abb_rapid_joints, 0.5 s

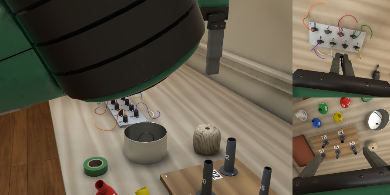R joints 115 37 -91 95 -69 102 -120, 572 -172 332, 0 0 -100, 0 100 0, 110. L joints 88 66 -80 109 91 -97 49, 535 372 150, 0 0 -100, -10 100 0, 9. Torso joints 536. Camera 349 -671 473, 23 90 -37, 97 -25 -1
T_ROB_R: MoveAbsJ [115.2,36.9,-91.2,94.6,-68.6,102.1,-120.3], vmax, fine, tool0;
T_ROB_R: g_MoveTo 110.0;
T_ROB_L: MoveAbsJ [87.7,66.2,-80.3,109.4,91.3,-97.3,48.8], vmax, fine, tool0;
T_ROB_L: g_MoveTo 8.9;
Set_torso [536.3];

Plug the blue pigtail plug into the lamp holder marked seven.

T_ROB_R: MoveAbsJ [115.3,36.8,-91.2,94.5,-68.6,102.1,-120.3], vmax, fine, tool0;
T_ROB_L: MoveAbsJ [85.9,62.6,-83.0,117.0,89.7,-93.9,59.9], vmax, fine, tool0;
T_ROB_L: g_MoveTo 0.0;
